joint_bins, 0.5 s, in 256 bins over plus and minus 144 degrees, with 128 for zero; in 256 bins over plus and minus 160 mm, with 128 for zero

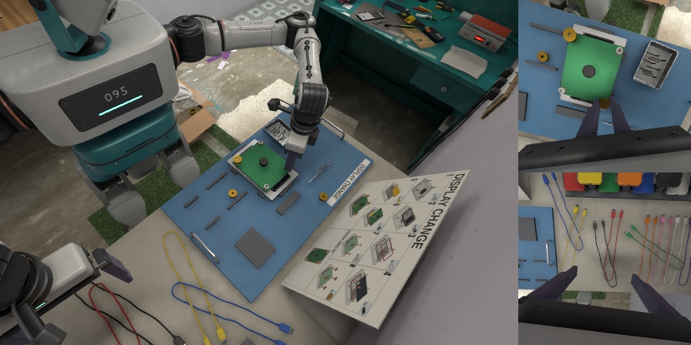R joints 111 46 -88 95 106 -106 51, 460 -242 1058, 0 0 -100, 0 -100 0, 128. L joints 91 67 -84 111 93 -95 -105, 419 322 924, 0 -1 -100, -50 86 -1, 24. Torso joints 325. Base. Camera 661 -81 1598, -35 39 -85, 65 76 8

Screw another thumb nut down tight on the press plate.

128 128 128 128 128 128 128 255 128 128 128 128 128 128 77 68 129 128 128 128
